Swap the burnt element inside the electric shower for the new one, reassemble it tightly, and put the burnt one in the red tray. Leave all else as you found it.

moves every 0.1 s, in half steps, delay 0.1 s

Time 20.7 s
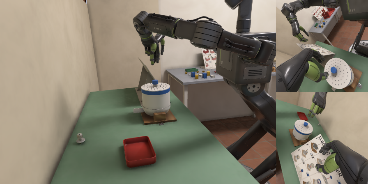C518 R532540564500600500426500433037t515521624i524573626m506574625r490540567l479539560e607500629 L518540493500600500448501415040t515482624i524427626m506426625r490460566l479461560e556509428

R501532499t500503499i500497499m500496499r500500499 L501518499499564501500t501488498i499507499m500507498r500500498l500499498
R503524497t501513497i499493498m500493498r500500497l500501498 L501528499499538501500t500495499i500502499m500503499r500500499l500500499
R503516497t500503500i500498500m500498500r500500499l500501500 L503540497t499500500i500498500m500499500r500500501l501500500
R504506496t501508499i499496500m500496499r500501498l500500498 L503542494499502501500t499505501r500500501l500500501
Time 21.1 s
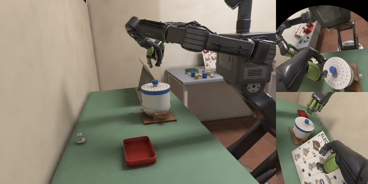C518 R532547564500600499426500433024t516528623i523567624m506568624r490540565l478539558e607503630 L518546493500600500420500440029t516475623i523431625m506431624r490460565l478461559e553513436

Rt499494501i500504501m500503501r500500501l500500501 L502538496500500500500
R501498499 L501530499
L501520499
R501498499r500500501 L503510497e499502499
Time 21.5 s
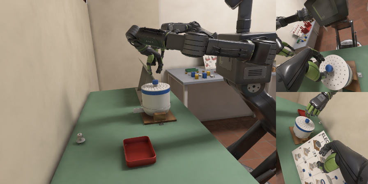C518 R532548564500600500426500433030t515525624i523569625m506569625r490540566l478539559e607503630 L518554493500600500420500440036t515479624i524428625m506428625r490460566l478461560e553517435

L503502497e501496499
Re496506501
hold
hold
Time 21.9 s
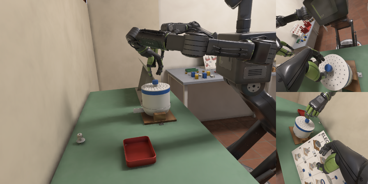C518 R532548564500600500426500433032t515523624i523570625m506570625r490540566l478539559e607503630 L518555493500600500420500440036t515479624i524428625m506428625r490460566l478461560e553516434

hold
hold
L502522496
L502546496
L502546496
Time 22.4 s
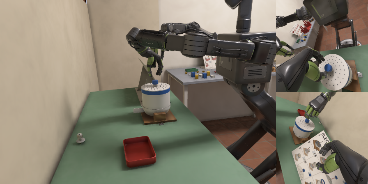C518 R532548564500600499426500433032t515523624i523570625m506570625r490540566l478539559e607503630 L518558493500600500420500440036t515479624i524428625m506428625r490460566l478461560e552519433

L503530497
L503514497
hold
hold
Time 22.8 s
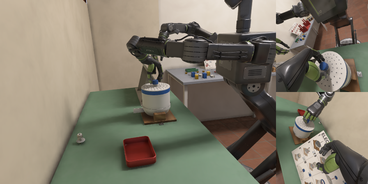C518 R532548564500600500426500433032t515523624i523570625m506570625r490540566l478539559e607503630 L518564492500600500420500440036t515479624i524428625m506428625r490460566l478461560e552522433

hold
L503498497500536500500t500494500i500505500m500504500e494492541
L503498497500568500500
L501498501500572500500t500494500i500505500m500504500
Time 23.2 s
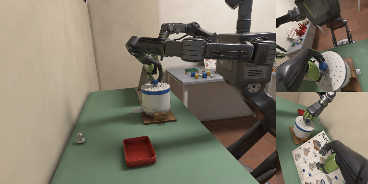C518 R532548563500600500426500433032t515523624i523570625m506570625r490540566l478539559e607504630 L518564492500600500408500462029t515475624i524431625m506430625r490460566l478461560e551521440

L503498500499562501500t500495500i500505500m500499500e496476566
L503498497499544501500t500497499i500503499m500501499e504458548
L503496497500526500500t501489497i499506498m500505498r500500498l501500498e506464536
L503498497500496500500t501485496i499507498m500507498r500500497
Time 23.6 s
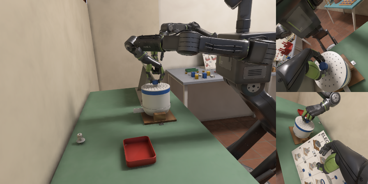C518 R532548564500600500426500433032t515523624i523570625m506570625r490540566l478539559e606503630 L518565492500600500400500495026t515473624i524433625m506431625r490460566l478461559e551515450

L503496497500464500500l501499497
L503496497500432500500i499507498m500506498r500500497e506496439
L503496497501408501500m500507498r500500497l501500498
L503496497503396500500r500500497l500500498
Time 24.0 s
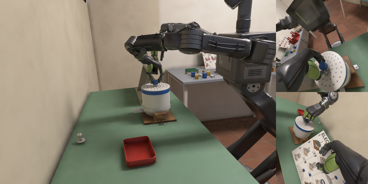C518 R532548564500600500426500433032t515523624i523570625m506570625r490540566l478539559e606503630 L518565492500600499412499452024t515472624i524433625m506432625r490460562l479460556e553513438

L501494499503394500500t502485496i499508498m500508498r500500497l500500498
L501494499503396500500t502482495i498509498m500509498l500500498
L501494499503396500500t502480494i498511498m499510497r500499497l500499498e544472412
L500494500503396500500i498511497l500499498
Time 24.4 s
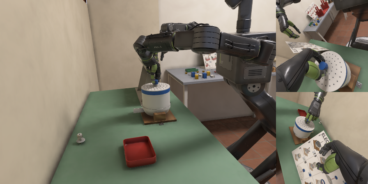C518 R532548563500600499426500433032t515523624i523570625m506570625r490540566l478539559e607504630 L518565492500600499473499404024t515471624i524433625m507432625r490460559l479460553e560509417

L500494500503396500500l500499498e550440451
L500494500503404503500r500499498
L499494501503414503500e545402516
L499494501503426500500
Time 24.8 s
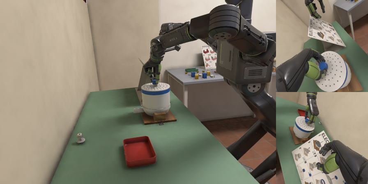C518 R532547564500600500426500433032t515523624i523570625m506570625r490540566l478539559e606504630 L519565492500600499544499410023t515472624i524434625m506433625r490458556l478459551e571493412

L499494501503440500500i498510497r499498499l500499499
L499494501501452501500
L499494499500456500500e529434569
L499494499500456500500e518458552
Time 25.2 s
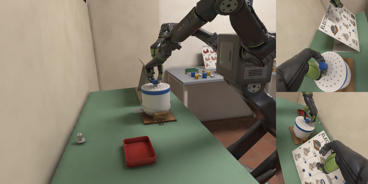C518 R532548564500600500426500433032t515523624i523570625m506570625r490540566l478539559e606503630 L519565492501600500575499434023t515472624i524434625m506433625r490457556l478458551e578475426

L499494499500454500500e511474539
L499494499500448500500e510478540
L499494499500444503500e504486537
L499494499500438503500e493500525
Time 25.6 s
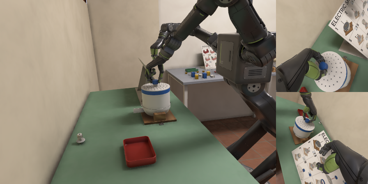C518 R532548564500600500426500433032t515523624i523570625m506570625r490540566l478539559e606503630 L519565492501600500594499466023t515472624i524434625m506433625r490457556l478458551e579471434

L499494499500422500500e475518520
L497494497500404500500e457534524
L497494497500396500500e444548531
L499496496500394500500e437564535
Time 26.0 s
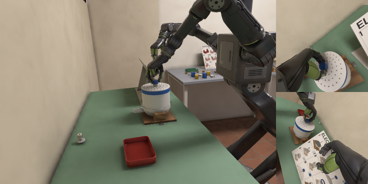C518 R532547564500600500426500433032t515523624i523570625m506570625r490540566l478539559e606503630 L518565493500600501595499532024t515472624i524434625m506433625r490457556l478458551e571477439

L499496496500394500500e436576537
L500496494500394500500e443576545
L502496493499394499500
L502496493499394499500e481534570
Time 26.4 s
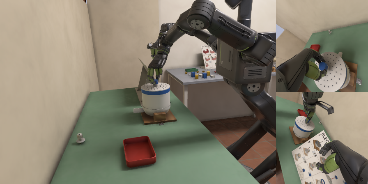C518 R532548564500600500426500433032t515523624i523570625m506570625r490540566l478539559e606503630 L518565493499600501545500589023t514473624i523435625m506434625r490457556l478458551e560491449

L503496494500392497500
L503494494500398497500
L504496496500420497500
L504496496500440497500
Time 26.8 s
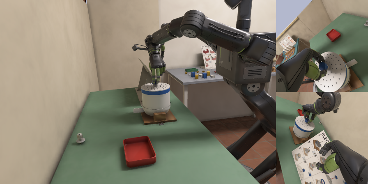C518 R532548564500600500426500433032t515523624i523570625m506570625r490540566l478539559e606503630 L518564493499600500474500597023t513472624i523435625m505433625r490457556l478458551e557499459

L506496495500448497500
L507496496500452497500e503502527
L506496497501466499500e512484533
L506494497501484499500t504478493i499507498
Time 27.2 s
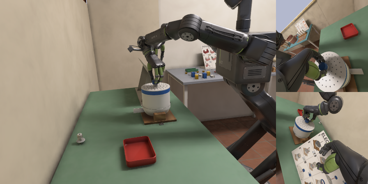C518 R532548564500600500426500433032t515523624i523570625m506570625r490540566l478539559e606503630 L518565492499600500444500583023t513472624i523435625m505433625r490457556l478458551e557499463

hold
hold
L504496499499504499500t503481494m500507497
L506496500499508499500t501491498i500503499m500503499e497510500
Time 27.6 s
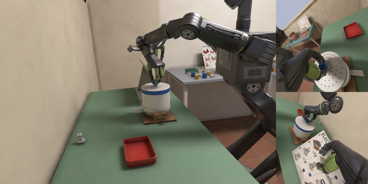C518 R532548564500600500426500433032t515523624i523570625m506570625r490540566l478539559e606503630 L518564493500600500443500582023t514472624i523435625m505433625r490457556l478458551e557499464

L506496500500524500500t500501500i500499500m500499500e495508488
L506496497501546499500t499503500i500498500m500498500e494504479
L506496497500574500500t499505500i500496500m500496500
L504498499500594500500t499506500i500495500m500494500r500501502l500501501
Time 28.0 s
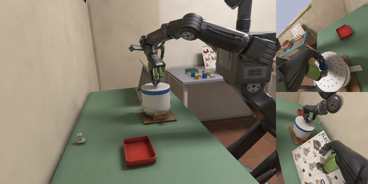C518 R532548564500600500426500433032t515523624i523570625m506570625r490540566l478539559e606503630 L518564493500600500475500597030t515476625i524432625m505430625r490457556l478458551e557498459

L503498500500604500500m501497500r500502506l501503503
L501498499500608500500t500502500r500501504l500502504
L503498497499606501500t501500500r500503504l501502506e508486430
L503498497499604501500r501502504
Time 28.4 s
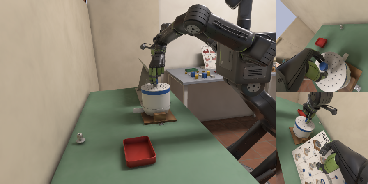C518 R532548564500600499426500433032t515523624i523570625m506570625r490540566l478539559e606503630 L518564493500600500552500585037t514480625i524428625m506427625r490459560l478461555e560493446

L501498499500606500500l501500504
L503496497500606500500r500500502e519498409
L503498497500606500500r500500502l500500502
L503498497500606500500
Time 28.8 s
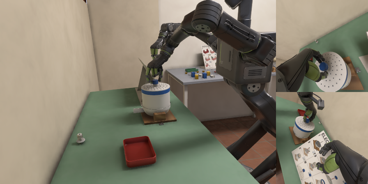C518 R532547564500600499426500433032t515523624i523570625m506570625r490540566l478539559e606503630 L518564493501600500598500521037t515479625i524428625m506427625r490460564l479461559e563493426

L502498496501602501500e523532410
L500498494501596501500r500499501
L502500496500588500500
L499500496500578500500
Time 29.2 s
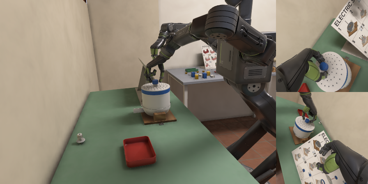C518 R532548564500600500426500433032t515523624i523570625m506570625r490540566l478539559e606503630 L518564492500600499586500450037t515479625i524428625m506427625r490460566l478461560e568501410

L499498496503574500500
L500498497501574499500
L500500497500572500500e483570491
L500500497499574501500
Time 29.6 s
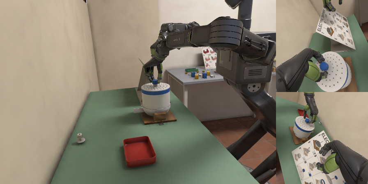C518 R532548564500600500426500433032t515523624i523570625m506570625r490540566l478539559e606503630 L518564493500600500546500411037t515479625i524428625m506427625r490460566l478461560e567512405

L502500496499582501500
L501498499500590500500
L503500500500596500500
L503500500499604501500e456520582
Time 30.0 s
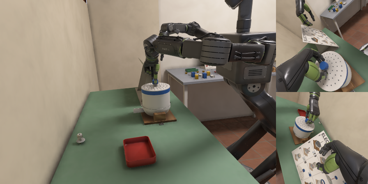C518 R532547563500600500426500433032t515523624i523570625m506570625r490540566l478539559e606503630 L518564492500600500482500402037t515479625i524428625m506427625r490460566l478461560e560523413

L503500500499608501500
L503498500499606501500
L503498500499576501500
L501498499497532500500e490492542
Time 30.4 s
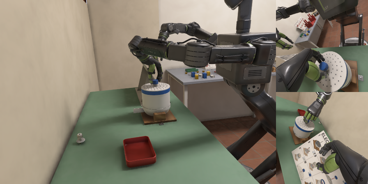C518 R532548564500600500426500433032t515523624i523570625m506570625r490540566l478539559e607504630 L518564493500600501422501438037t515479625i524428625m506427625r490460566l478461560e552525432

L502498496497506500500
hold
hold
hold
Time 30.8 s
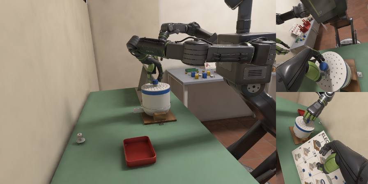C518 R532547563500600500426500433032t515523624i523570625m506570625r490540566l478539559e607504630 L518564492500600500420501440037t515479625i524428625m506427625r490460566l478461560e552523433

L501498499499534501500t500494500i500505500m500505500
L501498499499568501500
L503500500500572500500i500505500m500505500e493482575
L504500499500562500500t500495500i500505500m500499500e499454564
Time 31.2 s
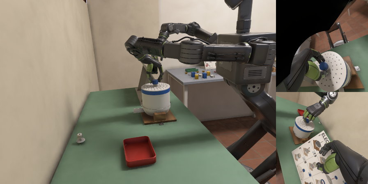C518 R532548564500600500426500433032t515523624i523570625m506570625r490540566l478539559e607504630 L518564493500600500404500474028t515475625i524432625m506432625r490460566l478461560e550522444

L503496497499546501500t500496499i500502499m500502499e505452550
L502496496499526501500t501488496i499505498m500505498r500500498l501500498e507466534
L502496496500496500500t501480494i499509497m499510497r500500497
L503496497500464500500t501479493i499510497l501500497
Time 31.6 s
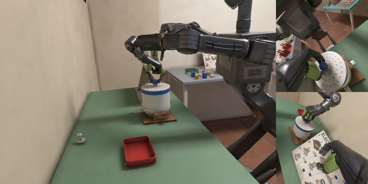C518 R532548564500600500426500433032t515523624i523570625m506570625r490540566l478539559e606503630 L518564493500600500400500492025t515472624i524432625m506432625r491460564l479461558e551514450

L504496496501432501500i499511497m500510497r500500497l501500497e504490439
L503496497501408501500r500500497
L503496497503396500500t503481494l500500498e516502394
L503494497503396500500m499510496r499500497l500500498e524514390
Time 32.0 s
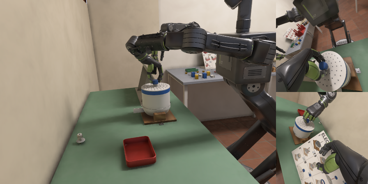C518 R532547564500600500426500433032t515523624i523570625m506570625r490540566l478539559e607503630 L518565492500600499424499435024t514472624i525433625m507432625r491460561l479461555e554513432

L501494499503394500500
L501494499503394500500t504481494r500499497l500499498e543482408
L501494499503394500500
L501494499501398501500e547444448
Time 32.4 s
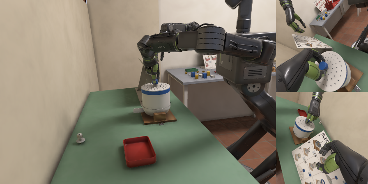C518 R532547564500600499426500433032t515523624i523570625m506570625r490540566l478539559e607504630 L518565492501600499493499400024t515472624i525433625m506433625r490459558l479460553e563510412

L500492500503406503500r499499498l500499498
L500492500503418503500e540418501
L501494501503424500500e537404528
L501494501503430500500m500509497r500498499l500499499
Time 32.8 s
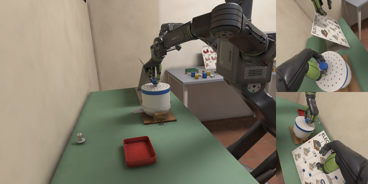C518 R532548563500600500426500433032t515523624i523570625m506570625r490540566l478539559e606504630 L518565492501600499554499416024t516472624i525433625m506433625r490459556l478459551e571492412

L500492503501434501500
L501492501500434500500
L501494501500436500500e535424596
L501494501500440500500e516464561
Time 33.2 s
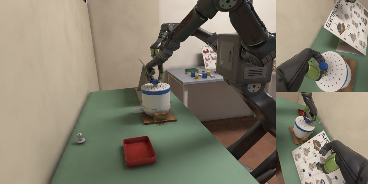C518 R532548564500600500426500433032t515523624i523570625m506570625r490540566l478539559e606503630 L518565492500600499587499451024t515472624i524434625m506433625r490457556l478458550e579472431

L500494500503442500500e499492531
L500494500503430500500e484508521
L500494500500410500500e464526523
L500494500500400500500e448544529
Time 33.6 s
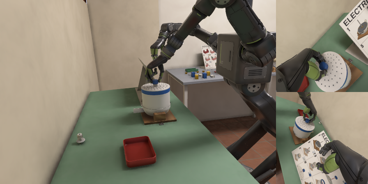C518 R532547563500600500426500433032t515523624i523570625m506570625r490540566l478539559e606503630 L518564492500600500600500503024t515473624i524434625m506434625r490457556l478458550e576473437

L500494500500394500500e438558533
L500494500501394499500e435572536
L500494500501394499500e436582540
L500494497500394497500e453568552
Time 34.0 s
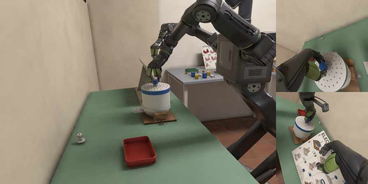C518 R532548564500600500426500433032t515523624i523570625m506570625r490540566l478539559e606503630 L518564493499600500569500572024t513473624i524434625m506433625r490457556l478458550e563488444

L502496496500392497500t505479494i498509498e474542566
L503496497500394497500
L503494497501394499500e487534559
L503496497501406499500
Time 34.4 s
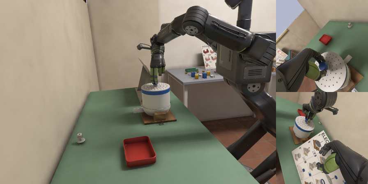C518 R532548564500600500426500433032t515523624i523570625m506570625r490540566l478539559e606503630 L518564493499600500496500600024t513472624i524434625m506433625r490457556l478458550e558496457

L504496496500430497500e482544519
L504496496502446496500
L504498496502450496500e498516518
L506496497501458499500e513484534
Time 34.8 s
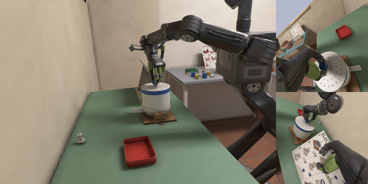C518 R532548564500600500426500433032t515523624i523570625m506570625r490540566l478539559e606503630 L518564493499600499452500588024t514472624i524434625m506433625r490457556l478458550e556502461

L506494497501476499500
hold
L503496497
hold
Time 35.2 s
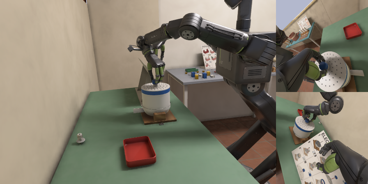C518 R532548564500600500426500433032t515523624i523570625m506570625r490540566l478539559e606503630 L518564493500600500443500582024t515472624i524433625m506433625r490457556l478458550e557500464

hold
Lt503487496i499507498m500507497
L503496497500506500500t501497499i500502499m500502499
L504496496500524500500t500501500i500498500m500498500e498502489
L503496497500546500500t500503500i500496500m500496500e494506476
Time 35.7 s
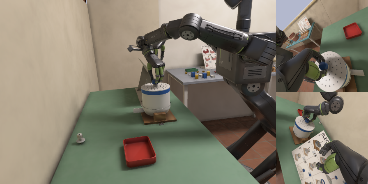C518 R532548564500600500426500433032t515523624i523570625m506570625r490540566l478539559e606503630 L518564493500600499447500585026t515473624i524433625m506432625r490457556l478458550e557500463

L503496497500574500500t499505500i500495500m500494500r500501501l500500501
L503498497500596500500t499505500m500495500r500502504l500501503
L503498497500604500500m500498500l501503504
L504498499500606500500r500501507l500501504
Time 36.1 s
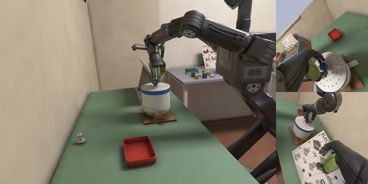C518 R532548564500600499426500433032t515523624i523570625m506570625r490540566l478539559e606503630 L518564493500600500504500600036t515478624i524427625m506426625r490458558l478459552e558495454

L503498500500606500500m500501500r500501505l500501502
L501498499500606500500r500500504l500500502
L502498496500608500500r500500502
L503498497501606501500t500499500r500500502l501500502
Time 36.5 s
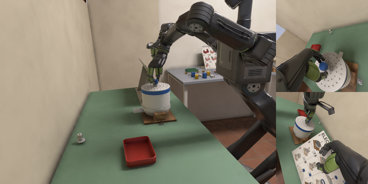C518 R532548564500600499426500433032t515523624i523570625m506570625r490540566l478539559e606503630 L518564493501600500576500566037t515480624i524427625m506427625r490459564l478461556e561492437

L503498497501604501500
L503498497500604500500l501500502e523522405
L502498496500602500500r500500501l500500502
L502498496501598501500
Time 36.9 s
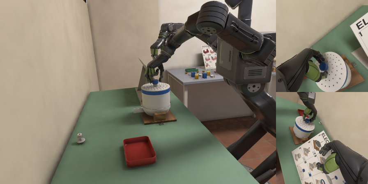C518 R532548564500600499426500433032t515523624i523570625m506570625r490540566l478539559e606504630 L518564493501600499600499491036t515479624i524427625m506427625r490460565l479461558e566496416

L502500496501588501500e516536441
L499498496501578501500
L499498496500574500500
L500498497500572500500e491556481
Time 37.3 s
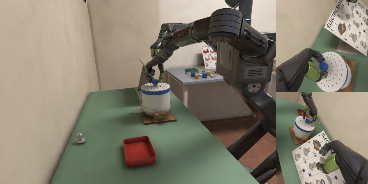C518 R532547564500600500426500433032t515523624i523570625m506570625r490540566l478539559e606503630 L518564492500600500574500433036t515479624i524427625m506427625r490460566l478461559e569504406

L499498499500574500500e482574489
L500500497500574500500
L502502496500582500500
L503500497499590501500
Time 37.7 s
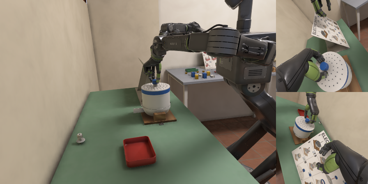C518 R532548564500600500426500433032t515523624i523570625m506570625r490540566l478539559e606504630 L518564492500600500526500403036t515479624i524427625m506427625r490460566l478461559e564518407

L501500499499596501500
L501498501500604500500e456522582
L503498500500608500500
L503498500499606501500
